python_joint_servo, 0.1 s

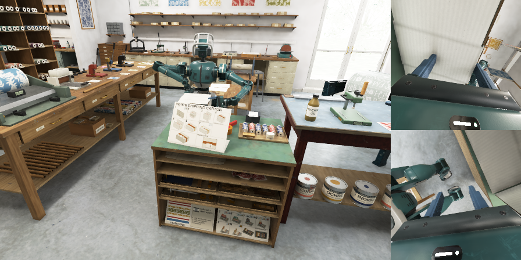R joints 110 35 -123 134 -89 46 19, 287 -60 81, -7 31 -95, 95 -27 -15, 60. L joints 67 55 -84 81 -14 60 -12, 503 151 145, 2 -99 -17, -1 -17 99, 89. Torso joints 376. Base. Camera 2348 365 786, -88 -17 -44, -19 98 1
right.servo_j([1.917, 0.615, -2.138, 2.333, -1.551, 0.802, 0.337])
right.gripper.move(0.060)
left.servo_j([1.177, 0.952, -1.466, 1.410, -0.246, 1.054, -0.202])
left.gripper.move(0.089)
torso.move(0.376)
base.move(0.000, 0.000, 0.000)

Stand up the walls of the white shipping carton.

right.servo_j([1.861, 0.943, -2.127, 2.294, -1.240, 0.809, -0.016])
right.gripper.move(0.058)
left.servo_j([1.178, 0.949, -1.472, 1.410, -0.255, 1.049, -0.198])
left.gripper.move(0.088)
